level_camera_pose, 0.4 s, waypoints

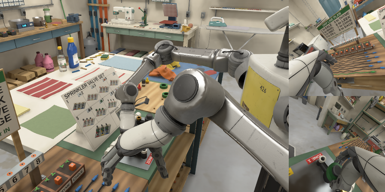R -57 660 819, 0 100 1, -4 1 -100, 53, tips 13 15 134, 26 84 136, 7 84 135, -11 47 60. L -14 388 382, 0 100 0, 100 0 4, 104, tips 9 10 133, 25 -112 135, 7 -113 135, -11 -113 131. Base. Camera 1567, 0 46 89, 100 -1 0
R486665455500600501496501400053t500500500i500500500m500500500r500500500 L497597345500600500600500504104t500500500i500500500m500500500r500500500 B500500500

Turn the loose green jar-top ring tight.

R486665455500600500536500407056t499497500i500504500m500504500r500499500 L496597345500600500600500504104 B500501500
